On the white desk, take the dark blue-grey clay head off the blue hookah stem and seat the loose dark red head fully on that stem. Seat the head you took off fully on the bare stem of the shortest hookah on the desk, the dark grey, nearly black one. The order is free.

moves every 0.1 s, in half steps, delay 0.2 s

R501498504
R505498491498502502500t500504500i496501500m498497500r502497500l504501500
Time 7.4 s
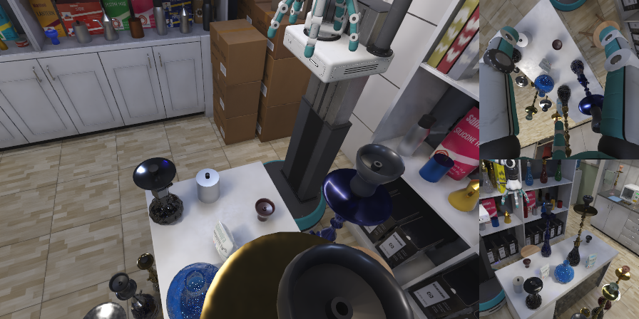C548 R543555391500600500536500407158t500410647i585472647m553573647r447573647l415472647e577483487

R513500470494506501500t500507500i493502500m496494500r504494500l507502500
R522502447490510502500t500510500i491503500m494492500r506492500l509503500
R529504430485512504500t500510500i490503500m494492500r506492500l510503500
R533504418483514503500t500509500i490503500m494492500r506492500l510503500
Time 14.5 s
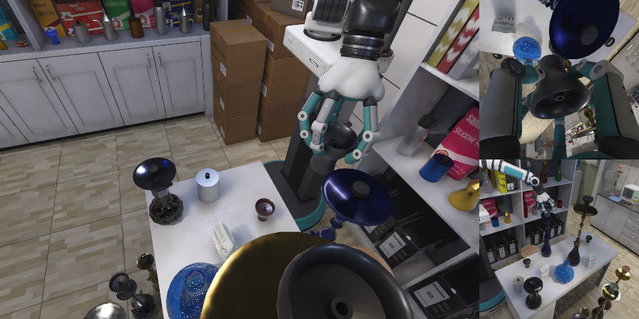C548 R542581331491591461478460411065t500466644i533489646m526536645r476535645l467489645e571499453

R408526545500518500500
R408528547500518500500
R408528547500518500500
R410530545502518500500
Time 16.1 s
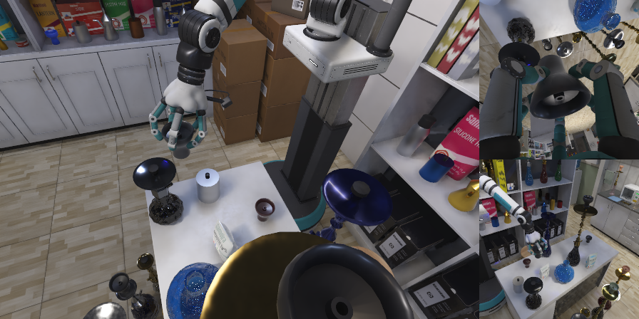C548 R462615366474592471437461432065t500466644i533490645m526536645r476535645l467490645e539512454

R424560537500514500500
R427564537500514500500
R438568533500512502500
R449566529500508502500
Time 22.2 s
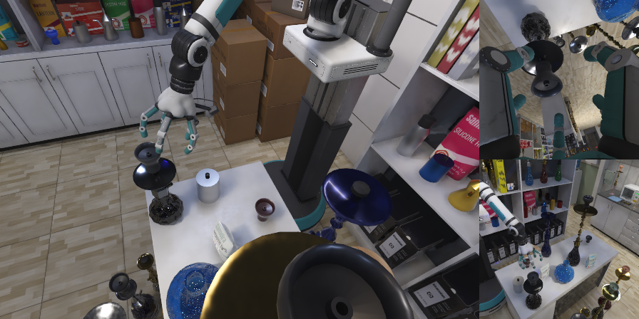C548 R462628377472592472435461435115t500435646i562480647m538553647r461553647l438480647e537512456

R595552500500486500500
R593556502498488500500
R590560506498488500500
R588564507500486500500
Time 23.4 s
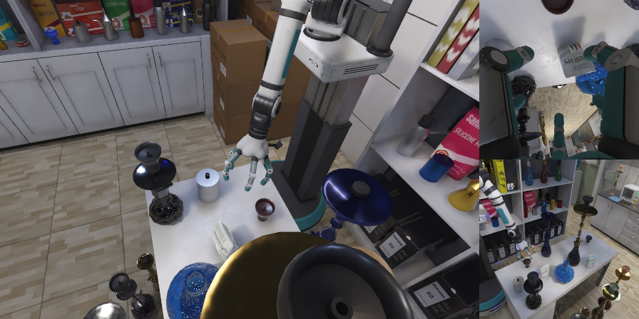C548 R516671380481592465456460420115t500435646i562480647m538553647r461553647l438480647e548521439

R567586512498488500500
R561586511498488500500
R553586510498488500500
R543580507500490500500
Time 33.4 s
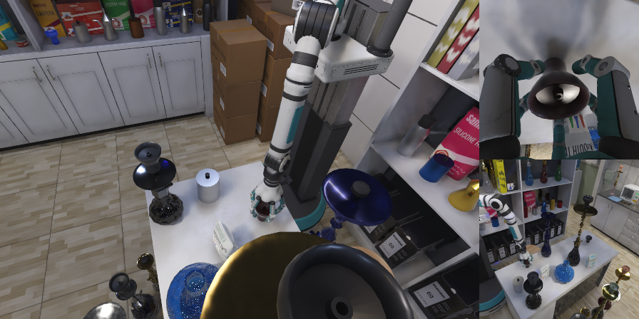C548 R535718377494598481465480409071t500457646i539487647m526535647r474535647l460487647e552561422

R501492504t500506498i490503497m492490497r507491497l511503497
R501486504t500519493i471509487m480473487r520473487l529509487
R499478504t500531485i457513473m472461473r528461473l544514474
R499470504t500532483i459514472m470462470r530462470l542515471
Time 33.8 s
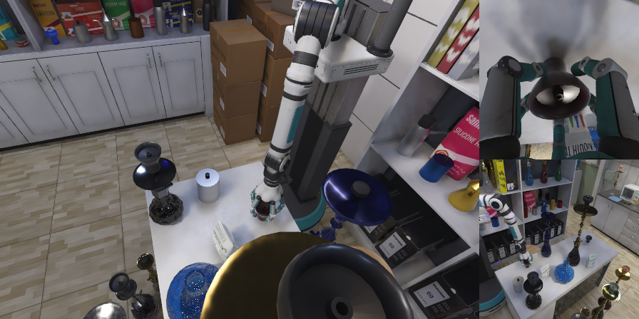C548 R536717377494598481465480409063t500462645i533489645m525532646r475532646l466489645e552560422

R501466504i461513474r529463471l540513473
R501468506t500523488i464511476m477471477r522471477l537510475
R501478506
R499490504m477470476
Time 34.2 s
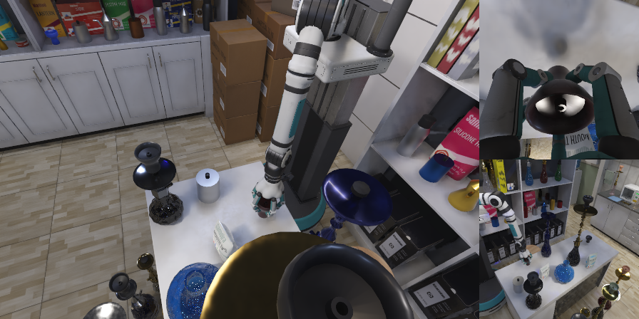C548 R536711378494598481465480409040t500473641i526493641m517523642r483522642l473493642e552554423

Ri464510475m477469474r523470475
hold
hold
hold
hold
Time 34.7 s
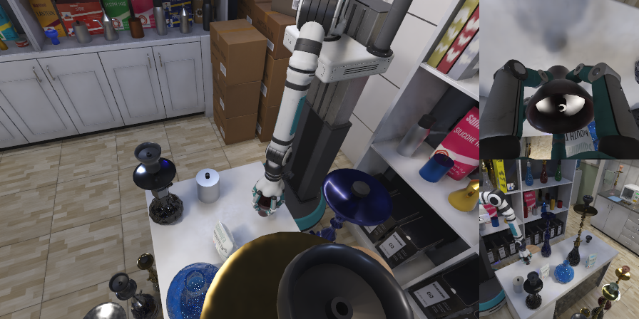C548 R536710378494598481465480409040t500473642i526493642m517523643r483522643l473493642e552553423

hold
R499498506
hold
R501496504
hold
R501506504502500498500
R499522504509500495500
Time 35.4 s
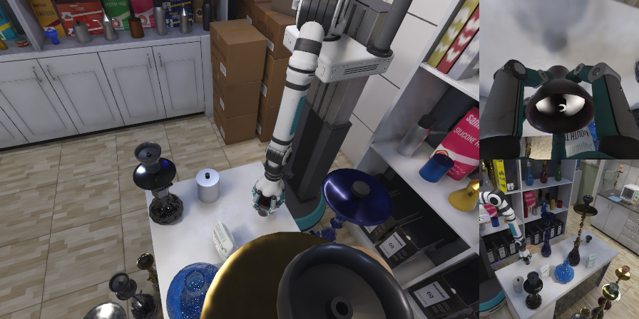C548 R535710378494598481465480409040t500473642i526493642m517523643r483522643l473493642e552553423

R499536504513500494500
R500542502515500494500
R502540502511500494500
R502532502t500522488i464511475m477470473r524470474
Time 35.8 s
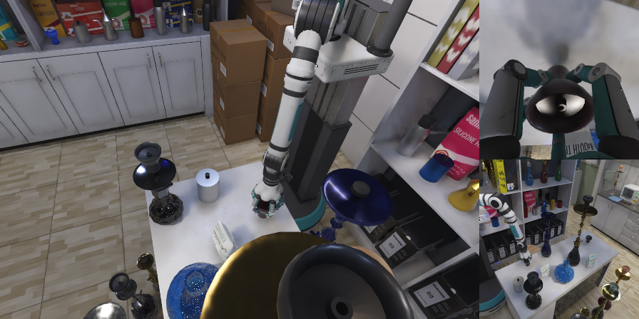C548 R535718378497599489464489407040t500473642i526493642m517523643r483522643l473493642e551561422

R501520504502500500500
hold
hold
hold
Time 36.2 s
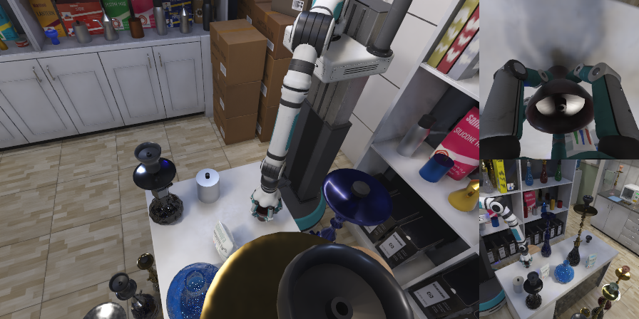C548 R536723378499600492464492407040t500473642i526493642m517523643r483522643l473493642e551566421

Rt500512495i480506490m487483489r514483489l521506490
Rt500501500i499500500m500499500r500499500l501500500
Rt500499500i500500501m500500501r500500501l500500501
Rr500500499l500500499
Rt500500499i500500499m500500499r500500499l500500499
Rt500500499i500500499r500500499l500500499
Rt500495500i504499499m502504499r498504500l496498500
R502496502498500500500t500486502i513495502m507511501r493511502l487495502
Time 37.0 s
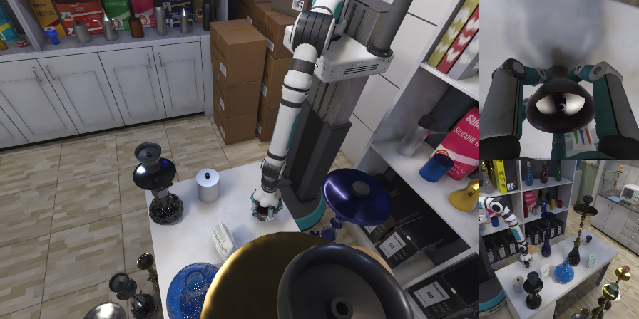C548 R536723378499600492464492407045t500470642i529492643m519525644r481524643l471492643e551566421

R502494500491500503500t500480504i519492503m510515502r490515503l481492503
R502490502487498506500t500482504i518493504m510514503r490515503l482493503
R504490503487500506500t500485502i514495502m509512502r491513502l486494502
R502492502487500504500t500490501i510497501m506509501r494509501l490497501
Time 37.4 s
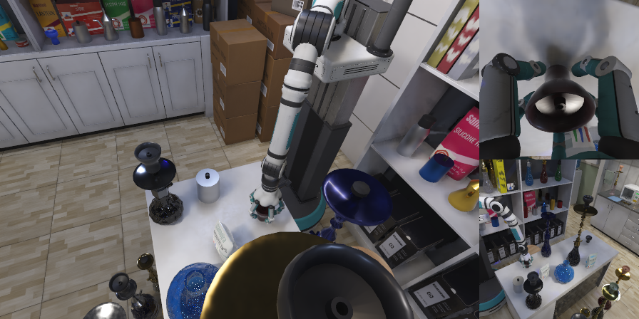C548 R536722378497599487465487407079t500451646i545486646m528538645r472537646l455486646e551565422

R497494504489500506500t500495500i506498500r496506500l494498500
R493492505491500507500t500498500
R499492504489500504500
R506490503483500503500
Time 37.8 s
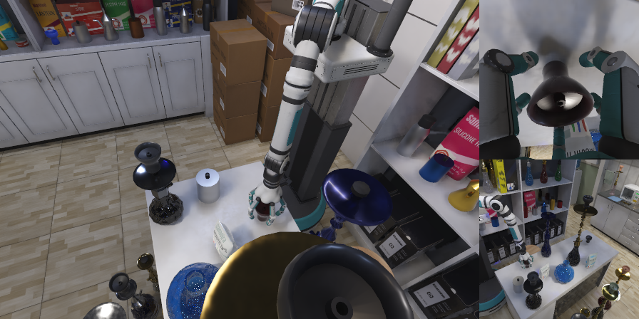C548 R535721378492598480465478409098t500443647i554483646m533546646r466546647l445483646e552563422

R508490503477498507500
R504488503478500509500
R501490504483500507500
R500494502489500504500
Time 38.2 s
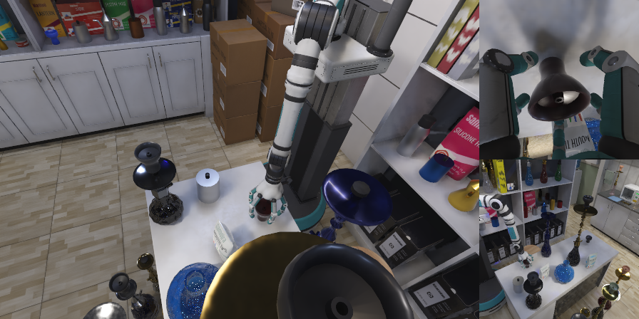C548 R536719378487593466467464413099t500442647i555483646m534546646r466547646l445482646e552561422

R500496502
hold
hold
R501500504t500501500i499500500m500499500r500499500l501500500
Rt500504500i496501500m497497500r503497500l504501500
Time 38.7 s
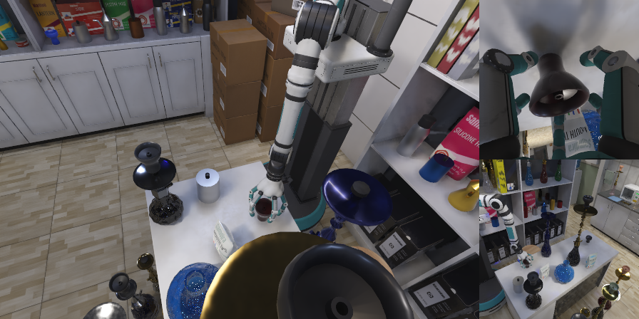C548 R535718377486591462468460414099t500442647i555483646m534546646r466547646l445482646e552561422

Rt500505500i495501500m497496500r503496500l505501500
Rt500505500i495501500m497496500r503496500l505502500
Rt500505500i495502500m497496500r503496500l505502500
Rt500505500i495502500m497496500r503496500l505502500
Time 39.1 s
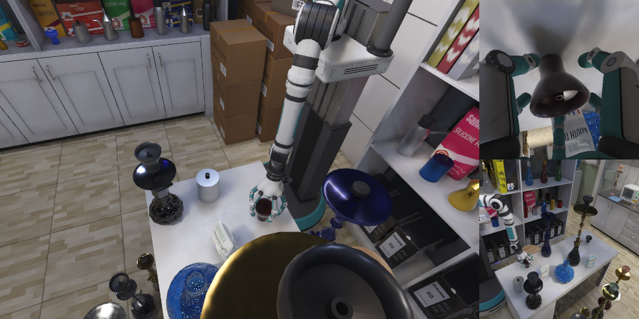C548 R535718378486591462468460414091t500447647i550483646m531543646r468544646l449483646e552561422

Rt500505500i495502500m497496500r503496500l505501500
Rt500505500i495501500m497496500r503496500l505501500
Rt500505500i495501500m497496500r503496500l504501500
Rt500505500i495501500m497496500r503496500l504502500
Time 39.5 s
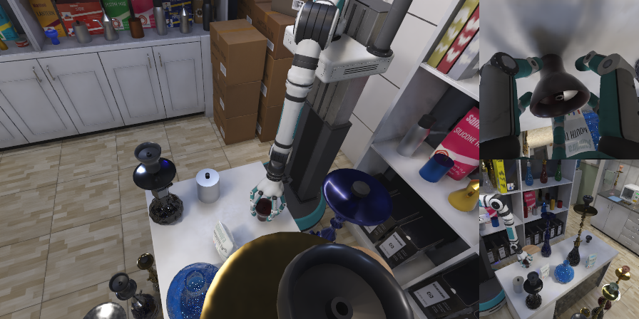C548 R536718378486591462468460414080t500453647i545485646m528539646r472539647l454485646e552561422

Rt500505500i496502500m497496500r503496500l504502500
Rt500505500i496502500m501500500r500499500l504502500
Rt500505500i496502500m501501500r500501500l504501500
Rt500505500i496501500r500501500l504501500
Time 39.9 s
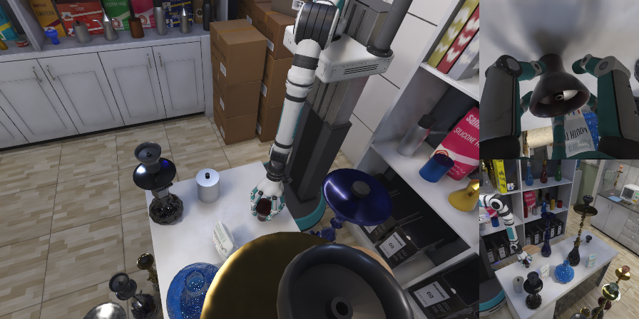C548 R535718378486591462468460414071t500459647i540487646m526536647r473536647l459487646e552561422

R502494502t500505500i496501500l504501500
R500488502t500501500i496501500l504501500
R500478502t500501500i499500500m499499500r501498500l501500500
R500468502t500514495i481506493m487483494r513482494l519506493
